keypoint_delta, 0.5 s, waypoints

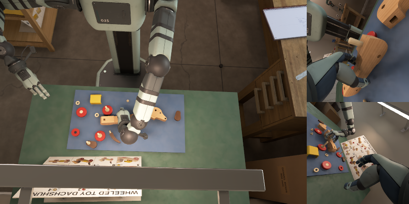R -408 878 338, 22 94 -26, 60 -34 -72, 62, tips 13 2 104, 20 77 105, 5 76 105, -9 34 55. L -86 1028 256, -28 96 4, 6 6 -100, 50, tips 13 -8 104, 20 -71 105, 5 -70 105, -8 -34 56. Base. Camera 1065, 6 95 32, 100 -6 0

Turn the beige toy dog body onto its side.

R500500500503498497498501503t500500500i500500500m500500500r500500500 L500500500500499512501500489t500494500i500506500m500507500r500500500 B500501500
